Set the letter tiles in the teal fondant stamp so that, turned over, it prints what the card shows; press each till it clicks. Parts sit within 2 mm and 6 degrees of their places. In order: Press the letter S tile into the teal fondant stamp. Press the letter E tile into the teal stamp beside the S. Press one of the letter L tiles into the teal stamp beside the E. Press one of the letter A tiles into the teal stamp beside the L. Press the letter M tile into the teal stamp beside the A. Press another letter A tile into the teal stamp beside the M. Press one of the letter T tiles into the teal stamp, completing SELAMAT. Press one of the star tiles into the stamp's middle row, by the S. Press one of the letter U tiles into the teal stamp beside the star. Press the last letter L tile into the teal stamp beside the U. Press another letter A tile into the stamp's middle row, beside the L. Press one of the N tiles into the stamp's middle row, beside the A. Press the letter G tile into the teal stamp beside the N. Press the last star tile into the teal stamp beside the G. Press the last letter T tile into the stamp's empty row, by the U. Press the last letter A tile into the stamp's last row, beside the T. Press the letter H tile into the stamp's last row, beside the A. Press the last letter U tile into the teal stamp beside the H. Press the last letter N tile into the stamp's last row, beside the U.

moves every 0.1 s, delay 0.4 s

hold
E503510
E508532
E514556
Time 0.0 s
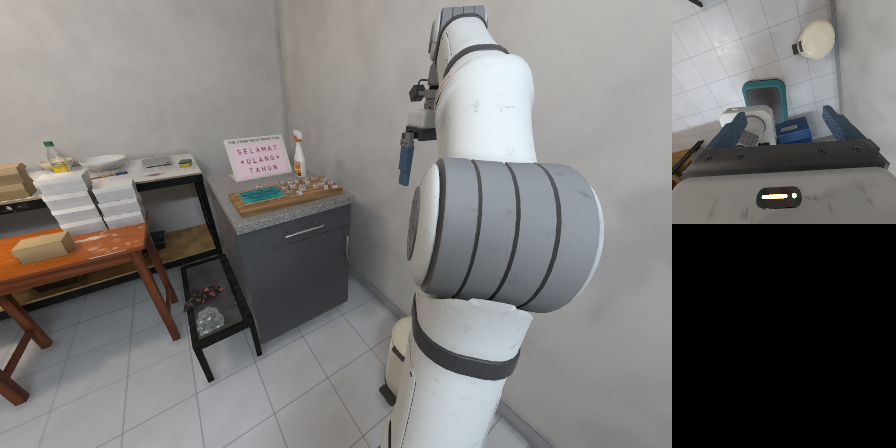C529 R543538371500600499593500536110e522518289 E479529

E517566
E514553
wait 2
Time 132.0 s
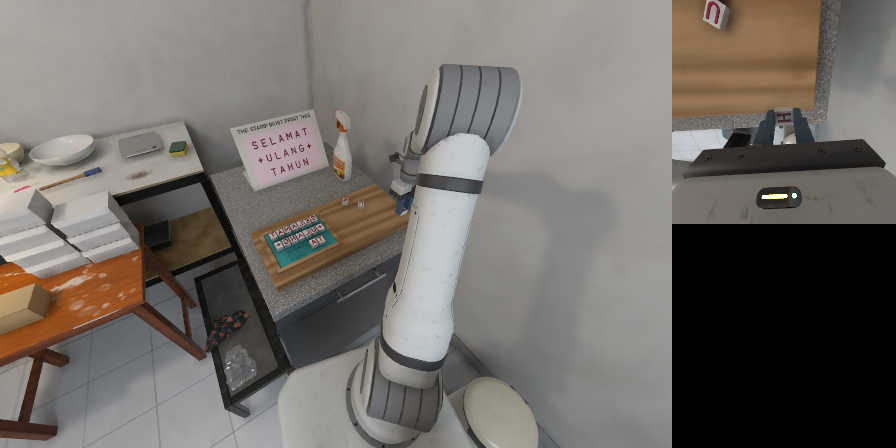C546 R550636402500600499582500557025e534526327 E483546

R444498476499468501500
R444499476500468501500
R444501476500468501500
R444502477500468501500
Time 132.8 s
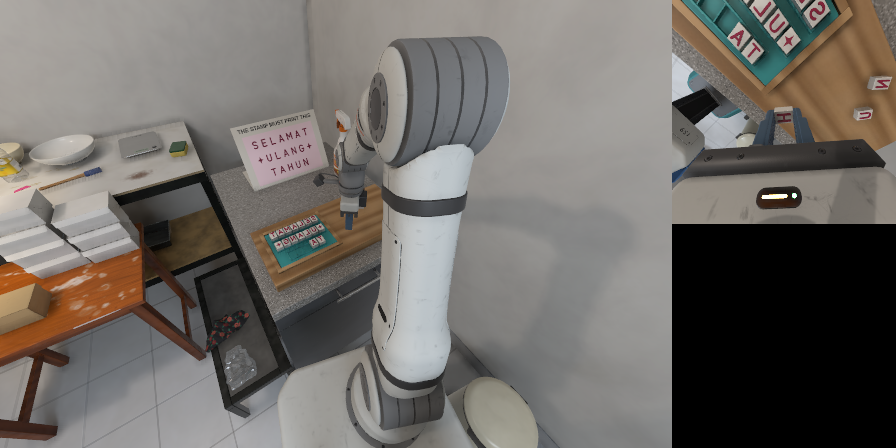C546 R503633382501600500504500600025e517517310 E483546

R469508487500483501500
R483509493500490501500
R493508497
R499506500
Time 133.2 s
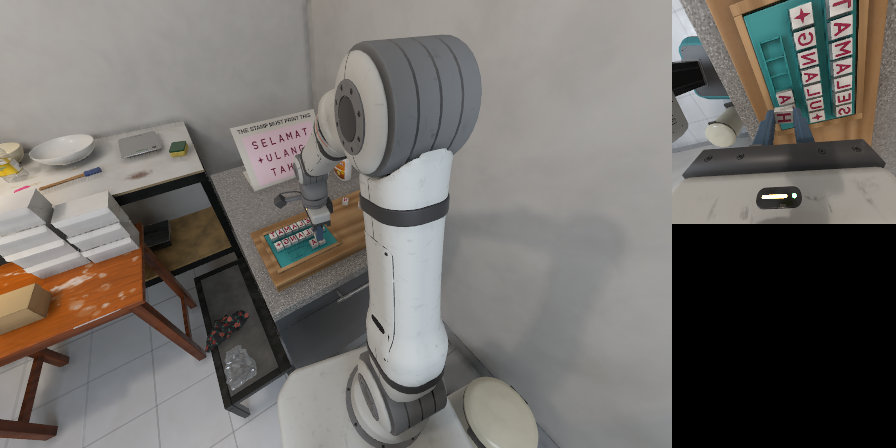C546 R480634373501600499459501591025e510517306 E483546

hold
hold
hold
R500505500
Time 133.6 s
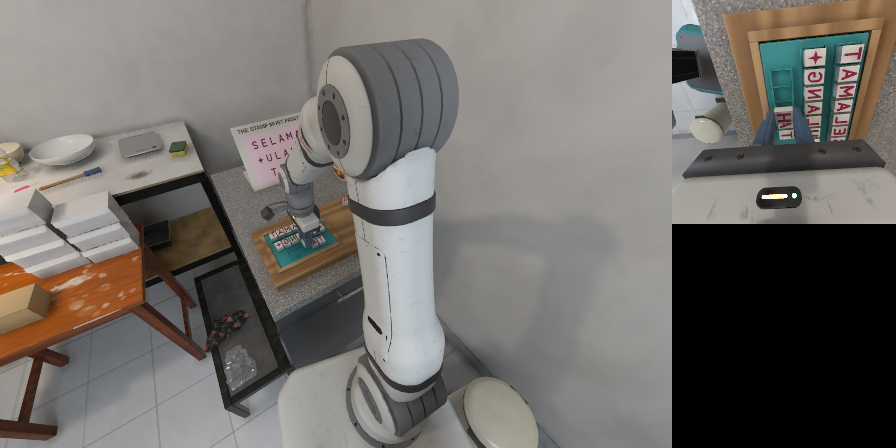C546 R474638370501600499448501585025e506518307 E483546

R500510500
R500511500
R500509500
R500510500
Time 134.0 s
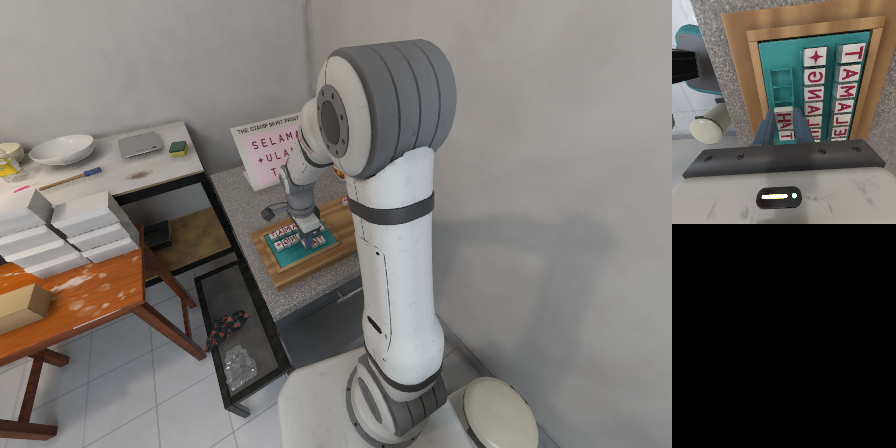C546 R474639370500600500448501586025e506518307 E483546

R500513500
R500512500
hold
R500507500
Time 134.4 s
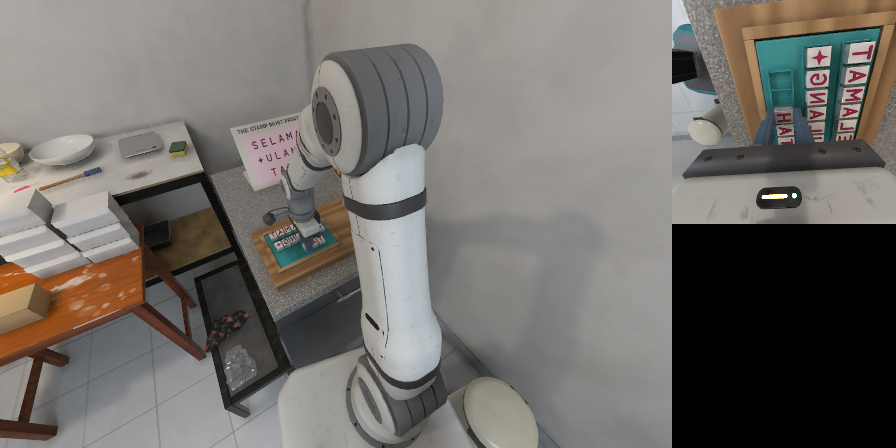C546 R474643370500600499448501586025e504519310 E483546

R500503500
R500502500
hold
hold
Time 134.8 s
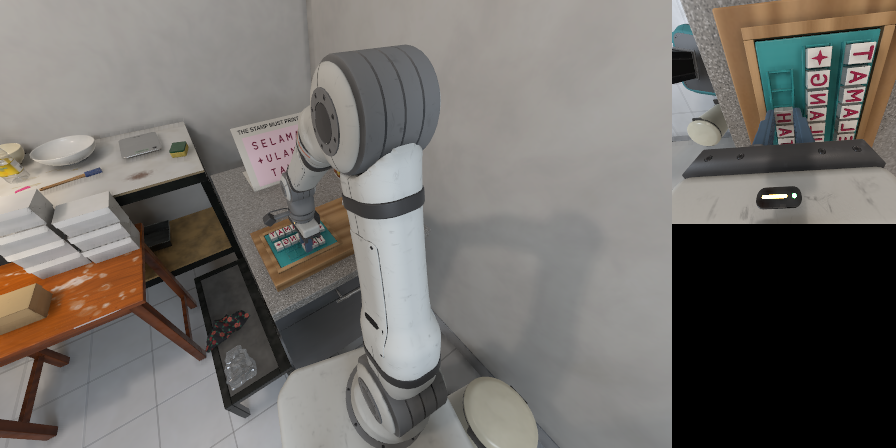C546 R473643371500600500448500586025e504519311 E483546

R500502500500500500510
R500502500500500500509
hold
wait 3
R500494500
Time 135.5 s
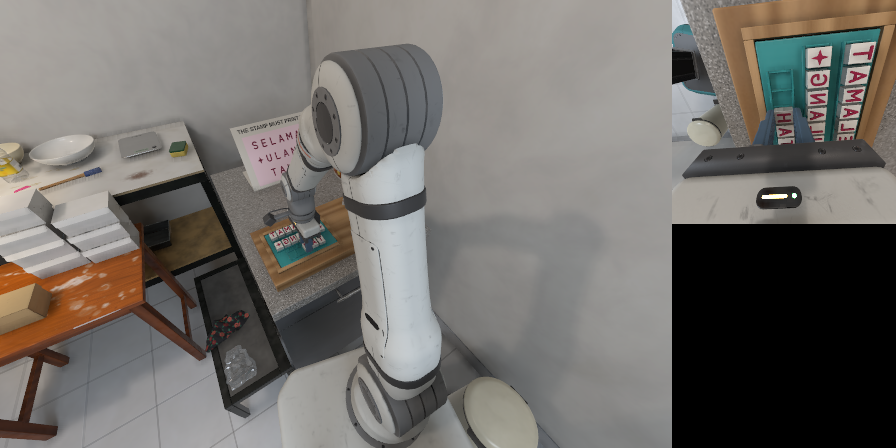C546 R474643370500600500448500586025e504519310 E483546

R500484500
R504480504500501500500
R510483510500503500500
R519488522499507500500
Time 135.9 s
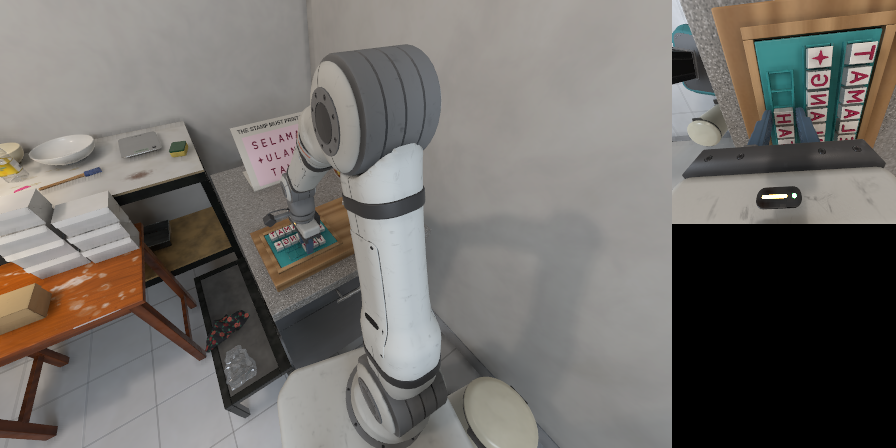C546 R474644370500600500448500586034e504519311 E483546

R529492533500511500500
R536495539500513500500
R537496540500513499500
R537497541500513499500
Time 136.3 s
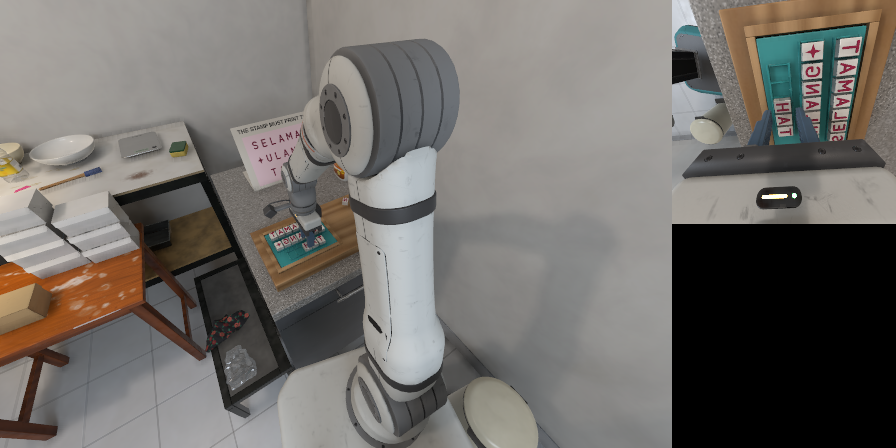C546 R476637372500600500450500587034e507518308 E483546

R537499541500513500500
R537501541501513500500
R537502541501513499500
R536503540501513499500
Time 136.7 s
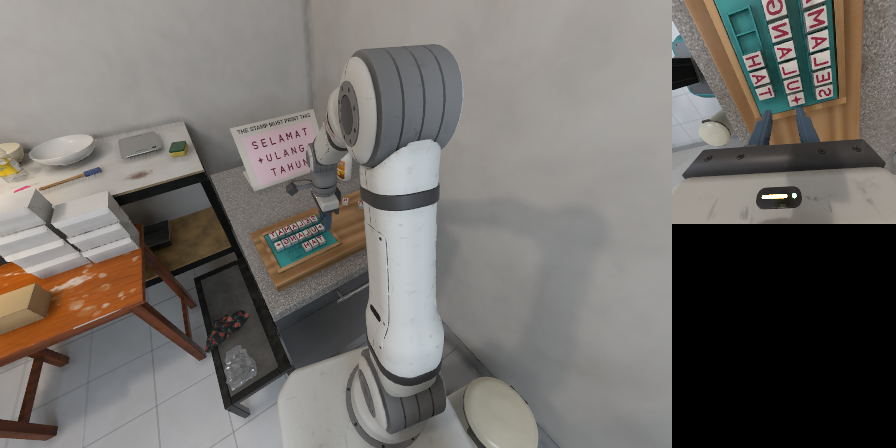C546 R490634388500600499466501594034e510520315 E483546

R535505539500513500500
R529506532500511500500
R520508522501507499500
R510508511501504499500
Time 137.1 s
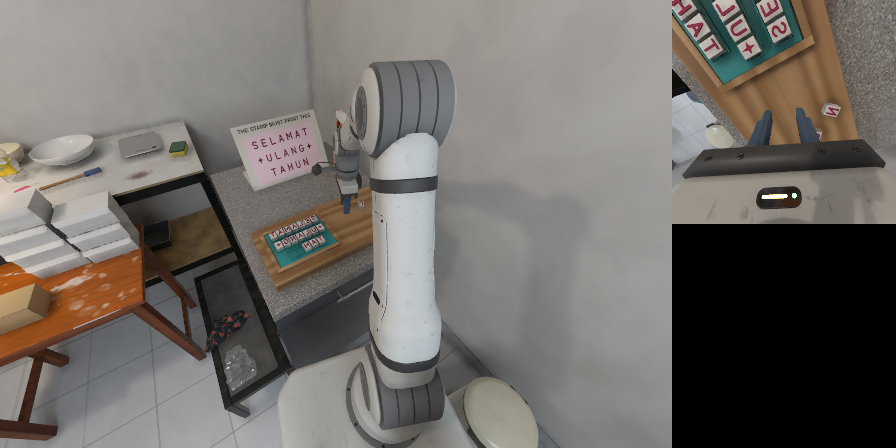C546 R506634405500600499485501599034e516525327 E483546

R504508504
R501506501
hold
hold
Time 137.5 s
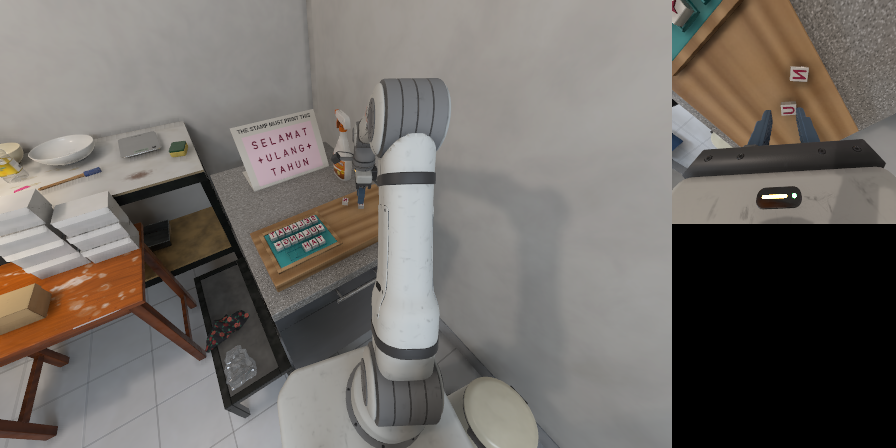C546 R518637419500600499501501600034e520532337 E483546

hold
R500506500
R500512500
R500513500
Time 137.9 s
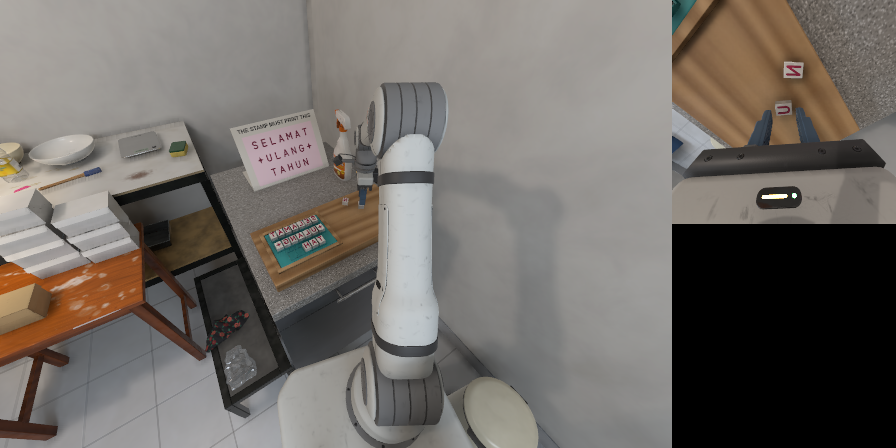C546 R519640420500600499502501600034e521534339 E483546

R500510500
R500506500
R500503500500500500466
hold
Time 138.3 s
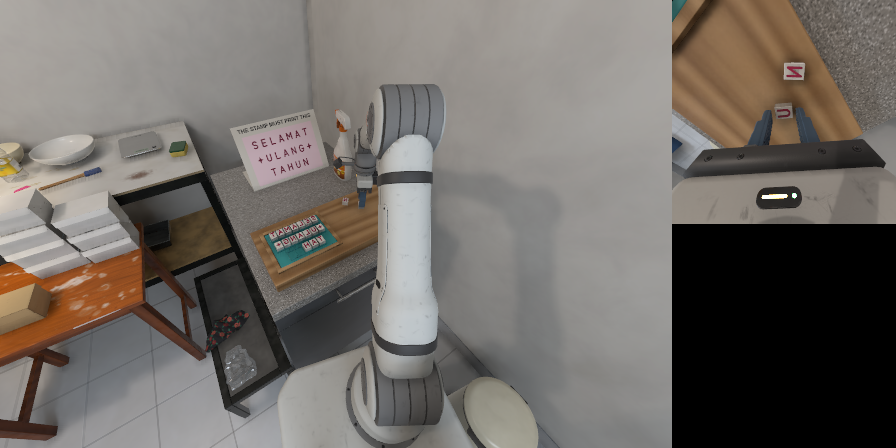C546 R519643420500600499502501600034e521534340 E483546

hold
R500500500
hold
hold
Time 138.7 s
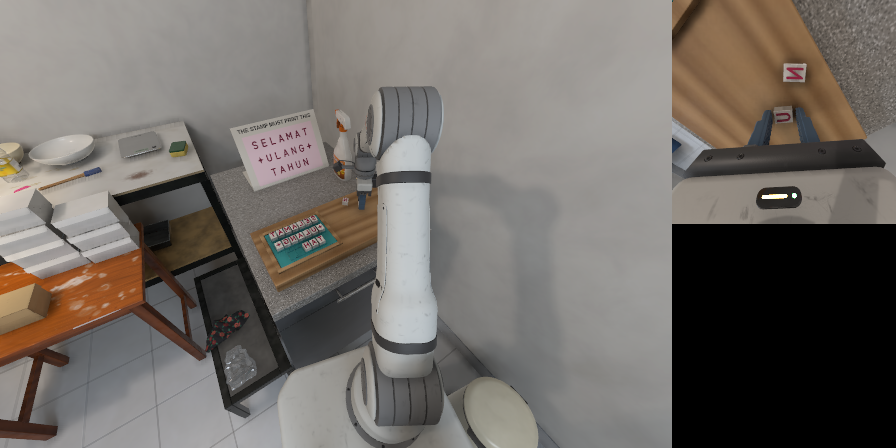C546 R519645420500600499502501600031e521535341 E483546

R500499500
R500490499
R499479498500501500500
R494474494500508500500
R488477488500517500500
R480485479500529500500
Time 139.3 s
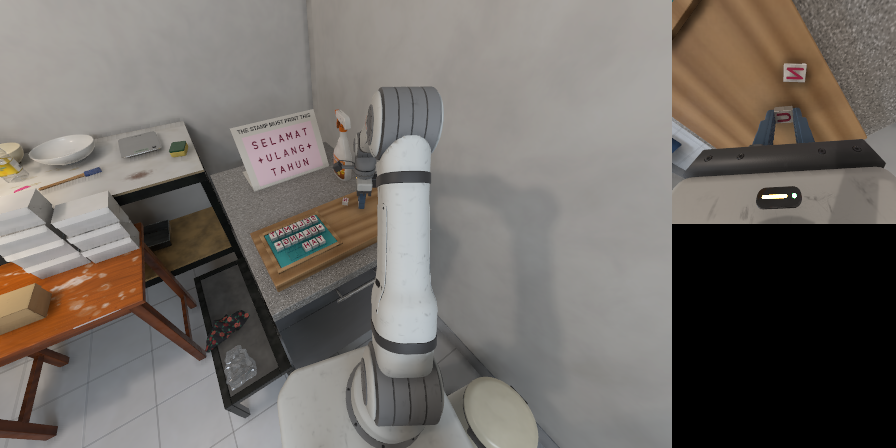C546 R519645420500600499502501600025e521535341 E483546

R473491471500539500500
R470495468500543500500
R470497467500544501500
R470498468499545501500
